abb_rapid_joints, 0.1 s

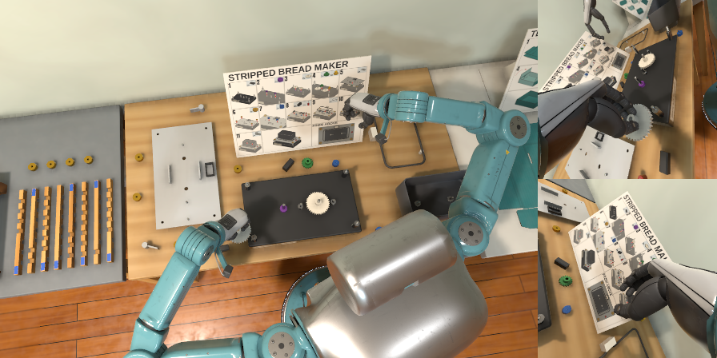R joints 104 63 -67 124 76 -85 47, 500 -241 203, 0 0 -100, 98 22 0, 26, tips 15 26 125, 24 67 126, 6 67 125. L joints 88 71 -62 131 101 -68 -7, 405 198 145, 0 0 -100, -39 92 0, 9, tips 15 -34 125, 24 -58 125, 6 -58 125. Torso joints 209. Base. Camera 183 224 1195, 28 -16 -95, -50 -86 0
T_ROB_R: MoveAbsJ [103.5,63.0,-67.2,123.6,76.0,-84.6,46.9], vmax, fine, tool0;
T_ROB_R: g_MoveTo 25.9;
T_ROB_R: Set_thumb [14.5,26.3,124.6];
T_ROB_R: Set_index [24.1,67.3,125.6];
T_ROB_R: Set_middle [6.2,67.0,125.3];
T_ROB_L: MoveAbsJ [88.2,71.0,-61.6,131.2,101.1,-67.7,-7.4], vmax, fine, tool0;
T_ROB_L: g_MoveTo 9.2;
T_ROB_L: Set_thumb [14.5,-33.8,124.6];
T_ROB_L: Set_index [24.2,-58.0,124.7];
T_ROB_L: Set_middle [6.1,-58.1,125.0];
Set_torso [208.8];
Set_base [0.0,0.0,0.0];

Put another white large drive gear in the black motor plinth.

T_ROB_R: MoveAbsJ [103.5,63.1,-67.2,123.6,76.1,-84.5,46.9], vmax, fine, tool0;
T_ROB_R: Set_thumb [14.7,26.2,124.7];
T_ROB_R: Set_index [23.9,68.1,125.5];
T_ROB_L: MoveAbsJ [90.5,59.0,-62.6,129.4,98.0,-70.1,-2.8], vmax, fine, tool0;
T_ROB_L: g_MoveTo 0.0;
T_ROB_L: Set_thumb [14.9,-41.9,122.5];
T_ROB_L: Set_index [23.6,-55.2,123.8];
T_ROB_L: Set_middle [5.8,-52.8,122.3];
Set_base [-0.1,0.3,0.0];
